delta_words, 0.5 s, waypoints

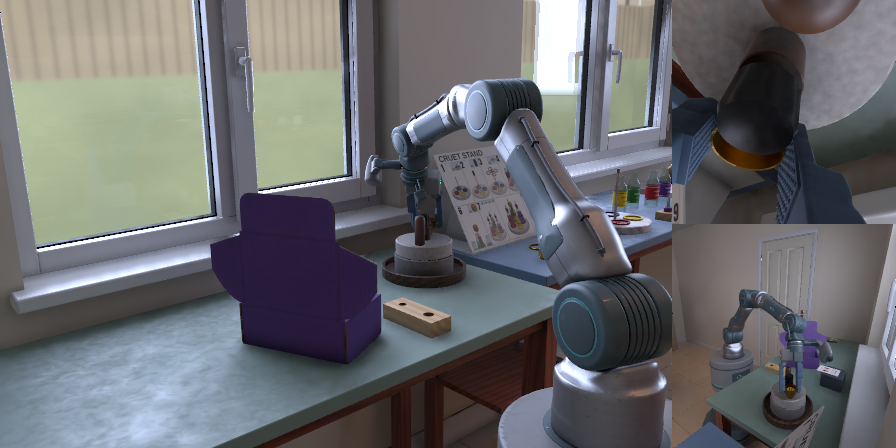R 197 389 1566, 10 91 40, -97 -1 25, 44. Base. Camera 516, -1 24 97, 100 3 0

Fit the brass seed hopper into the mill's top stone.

R down 1 tipaway 0 open 13 B500500500
